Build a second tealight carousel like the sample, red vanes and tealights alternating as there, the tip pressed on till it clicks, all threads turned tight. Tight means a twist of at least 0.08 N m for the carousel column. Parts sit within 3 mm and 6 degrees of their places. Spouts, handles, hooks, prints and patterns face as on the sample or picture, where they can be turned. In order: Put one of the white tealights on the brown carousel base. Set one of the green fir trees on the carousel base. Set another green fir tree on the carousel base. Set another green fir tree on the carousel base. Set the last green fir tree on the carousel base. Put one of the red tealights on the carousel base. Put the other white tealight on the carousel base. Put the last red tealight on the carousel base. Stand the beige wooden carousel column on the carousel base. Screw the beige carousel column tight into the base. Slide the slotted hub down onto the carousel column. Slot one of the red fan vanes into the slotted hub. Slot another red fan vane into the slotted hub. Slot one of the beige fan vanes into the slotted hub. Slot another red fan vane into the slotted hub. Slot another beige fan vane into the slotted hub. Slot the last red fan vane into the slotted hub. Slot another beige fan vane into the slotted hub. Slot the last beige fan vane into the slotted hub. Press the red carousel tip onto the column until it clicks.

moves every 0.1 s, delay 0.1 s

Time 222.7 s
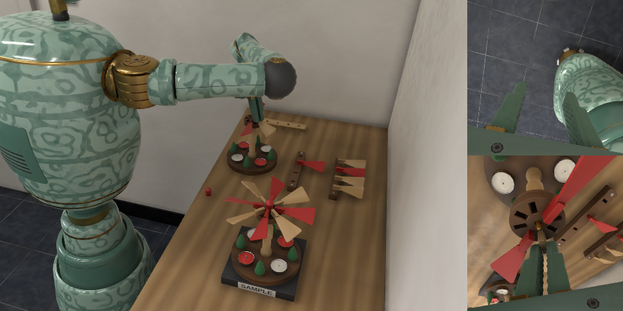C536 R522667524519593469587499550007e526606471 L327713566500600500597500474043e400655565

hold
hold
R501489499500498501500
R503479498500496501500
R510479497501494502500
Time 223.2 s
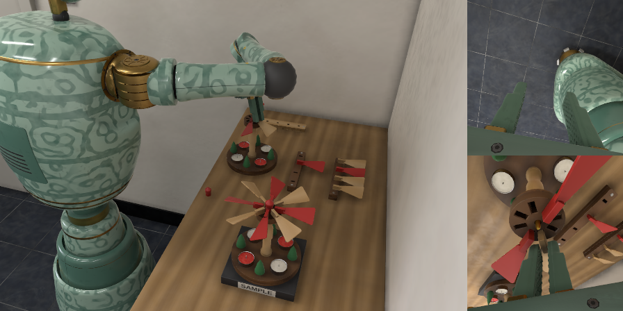C536 R522666524518593469586500551009e526606471 L327713566500600500597500474043e400656565

R518489496501491502500
R528504494501488503500
R535517493502485503500
R541528491502482503500
R544535491503479503500
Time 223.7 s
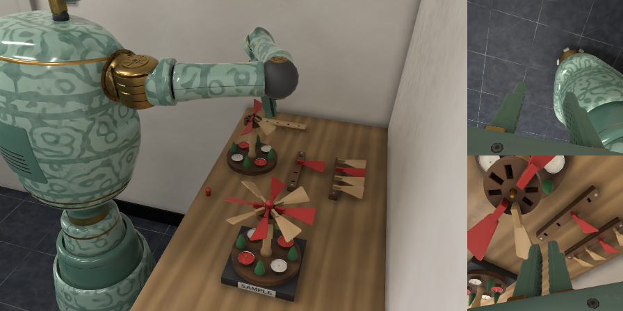C536 R533664522519595475576502565009e526604464 L327713566500600500597500474043e400655565

R543540491503477503500
R539542492503477502500
R532542494502479501500
R524541496502482501500
R514537498502486501500
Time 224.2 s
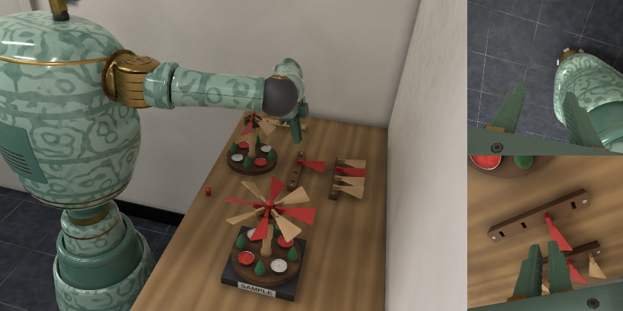C536 R554684517522597487545502589009e525611457 L327713565500600500597500474043e400655565

R506530500502490500500
R501517501
R500506500501498500500
R500500500
hold
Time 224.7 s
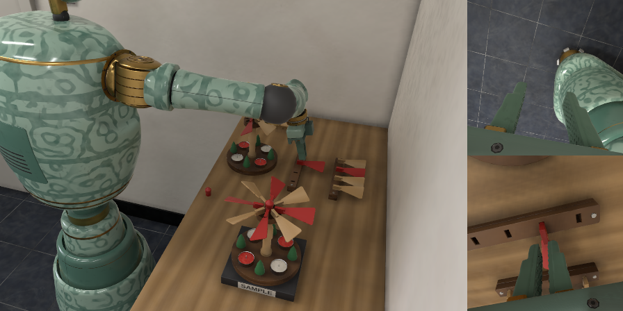C536 R558697516522597492531501595009e525616457 L327713566500600500597500474043e400655565

R500500500500500500508
R500505500500500499500
R501510501500500498500
R501510501
R500507500
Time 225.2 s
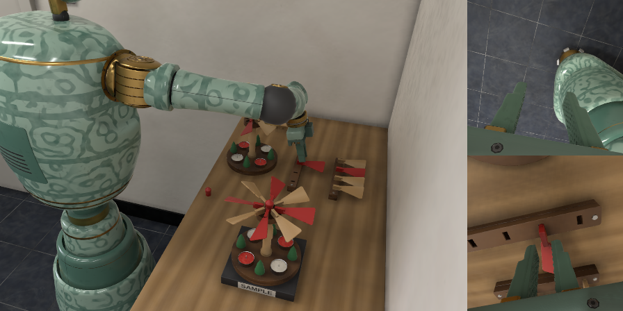C536 R558699516523597492531500595017e525616458 L327713566500600500597500474043e400655565

R500503500
R500501500
hold
hold
R500500499500500500483
hold
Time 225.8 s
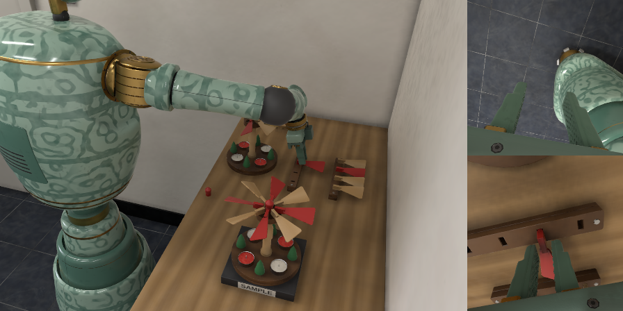C536 R558701517524597492531500595017e525617459 L327713566500600500597500474043e400655565

hold
hold
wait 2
R500492500
R499483500
R497473501
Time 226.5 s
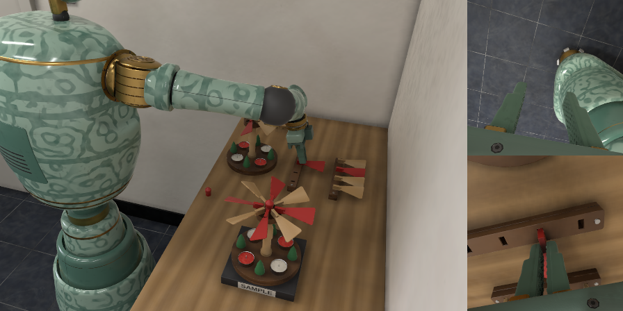C536 R558700517524597492531500595006e525617458 L327713566500600500597500474043e400655565

R492466502500499499500
R485458505
R478453508500499499500
R472450510499499499500
R467450512
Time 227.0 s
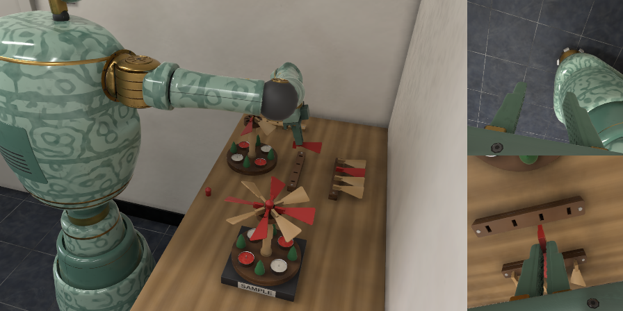C536 R551679519526596493529499596006e525609454 L327713566500600500597500474043e400655565

R463452513499499500500
R461455514500499499500
R462462514500499499500
R465472513
R473489510499499500500
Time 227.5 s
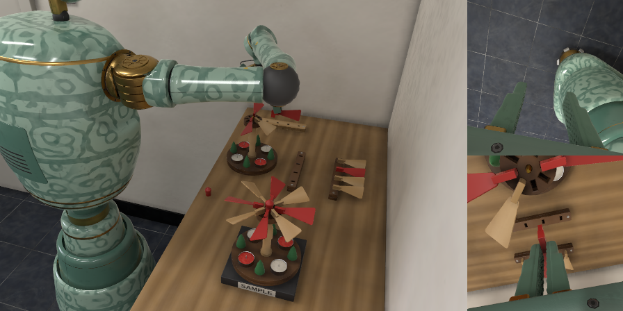C536 R532656526528596494527499596006e526601459 L327713565500600500597500474043e400655565

R482505507
R491513503
R496513501
R499509500
hold
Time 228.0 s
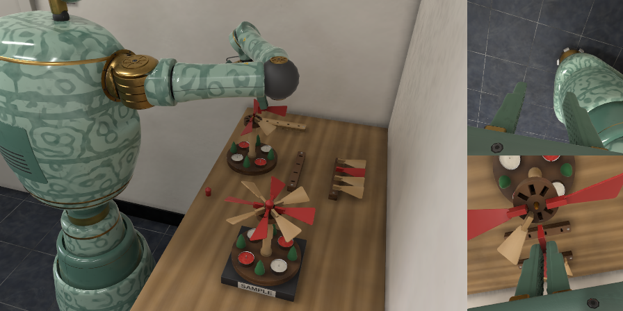C536 R526659529528596493527500596006e526603463 L327713566500600500597500474043e400655565

hold
hold
R499500500501499499500
R499502500502498498500
R499503500
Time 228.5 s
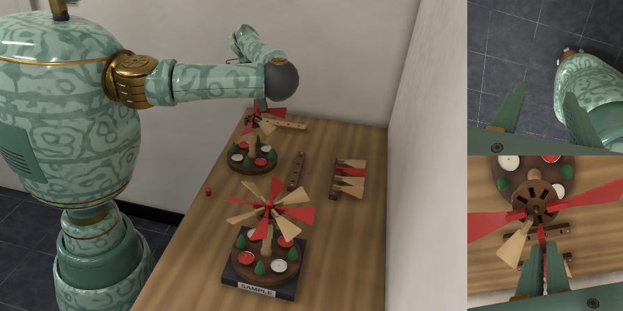C536 R526660529528596494526498597006e526603462 L327713566500600500597500474043e400655565

R499504500
R499505500501500500500
R500506500
R500506499
R500506499
